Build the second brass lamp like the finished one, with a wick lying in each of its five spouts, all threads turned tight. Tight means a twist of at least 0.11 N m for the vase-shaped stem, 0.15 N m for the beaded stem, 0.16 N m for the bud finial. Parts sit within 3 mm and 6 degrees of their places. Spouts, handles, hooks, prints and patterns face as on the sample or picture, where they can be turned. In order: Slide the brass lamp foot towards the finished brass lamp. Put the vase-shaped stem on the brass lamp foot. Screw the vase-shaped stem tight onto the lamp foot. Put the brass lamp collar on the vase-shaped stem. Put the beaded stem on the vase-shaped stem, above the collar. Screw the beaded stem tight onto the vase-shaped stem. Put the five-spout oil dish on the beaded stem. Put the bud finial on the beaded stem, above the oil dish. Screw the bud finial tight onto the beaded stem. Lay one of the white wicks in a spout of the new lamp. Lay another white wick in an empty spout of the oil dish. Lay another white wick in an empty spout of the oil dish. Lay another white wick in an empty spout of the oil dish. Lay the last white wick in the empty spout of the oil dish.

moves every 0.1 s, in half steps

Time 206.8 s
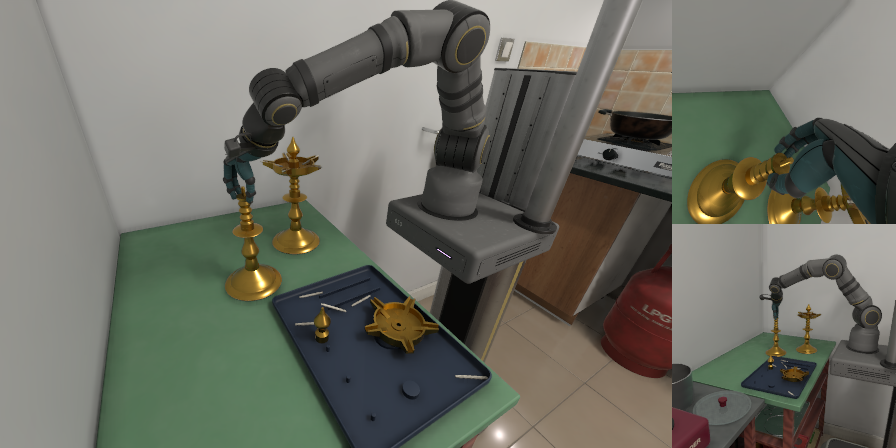C529 R458560389500600500426500567027t509521604i520559605m503564605e550489400

Rm500498500
Rm500497500
Rm500496500
Rt504499501i498502501m500499500
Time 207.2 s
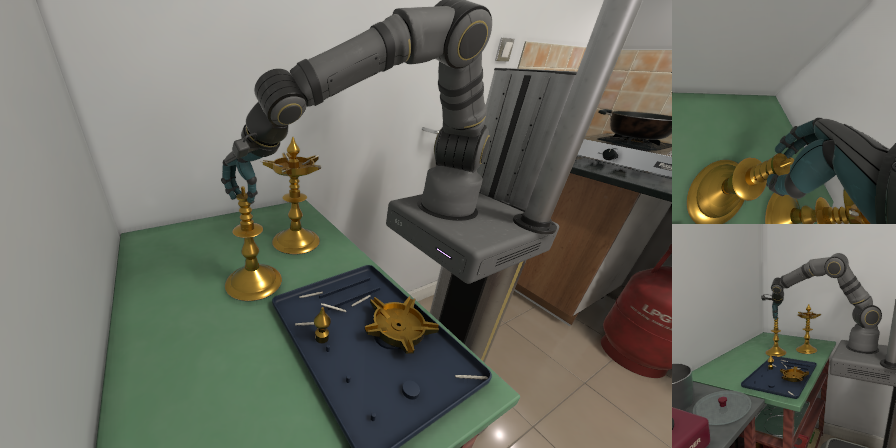C529 R458560389500600500419500559028t509520604i520559604m503562605e551488401

R499498502t504503501i498498501m500495500
R500498504500502500500m500499500
R500498507t501504500i499495500m500500499
R499500509498504499500t500504500i499499500m500501500
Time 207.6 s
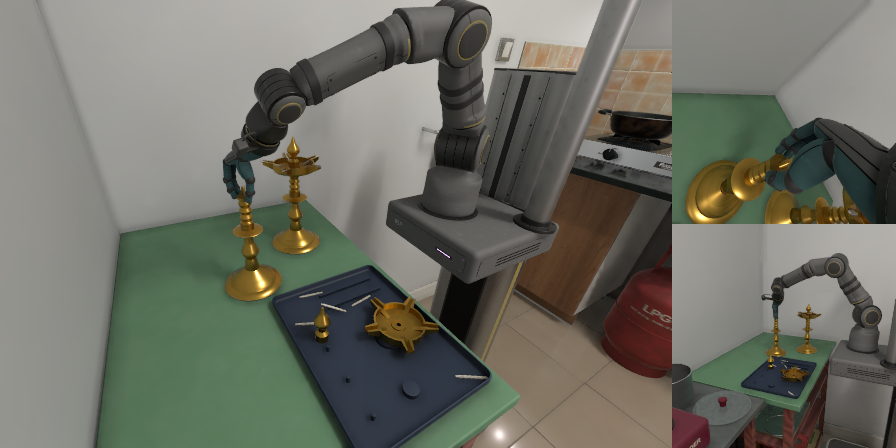C529 R458560390500600500420500560024t513522605i518558606m503561605e551488401

R499500509t500500499i499499500m500499500
R498500506500504500500t501513496i499490497m500495499
Rt502525491i499483494m500490497
Rt503532486i499479492m500489496
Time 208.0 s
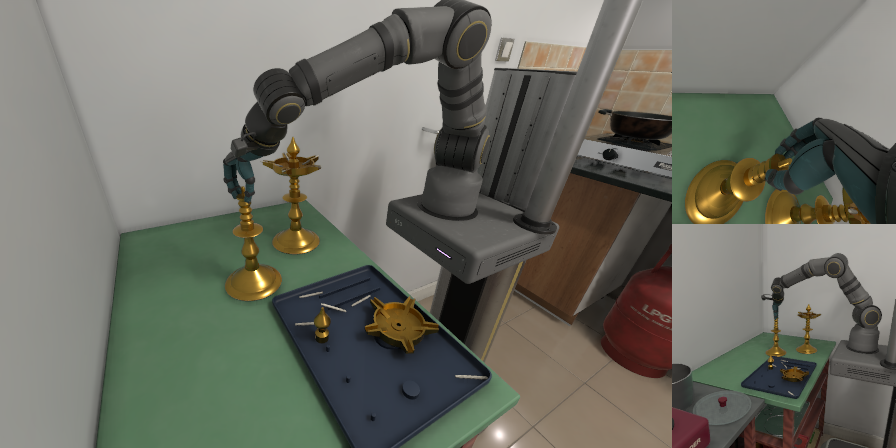C529 R458560390500600500421500561021t513524604i517556605m503558605e551488401

R500498504500502500500
Rt503531486i499479492
R500500507500504500500i500479492
hold
R500500504501530498500
